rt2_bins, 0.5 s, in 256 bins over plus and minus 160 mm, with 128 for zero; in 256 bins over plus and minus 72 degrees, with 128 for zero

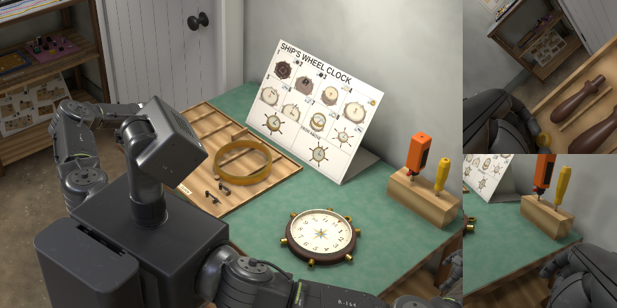R 556 -444 889, -14 45 -88, 95 31 0, 46, tips 12 0 105, 13 79 106, 5 37 62, -8 34 55, -18 33 50. L 533 580 803, 0 0 -100, -19 -98 0, 7, tips 14 -26 90, 15 -53 91, 5 -37 62, -9 -34 56, -18 -33 50. Base. Camera -530 -652 2054, 61 48 -63, 61 -79 -1

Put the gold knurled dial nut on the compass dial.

0 128 128 128 128 128 128 111 128 128 128 128 128 128 128 128 128 128 128 128 128 128 128 128 128 129 128 128 128 250 129 125 126 129 131 126 129 128 125 128 128 126 128 128 127 128 128 128
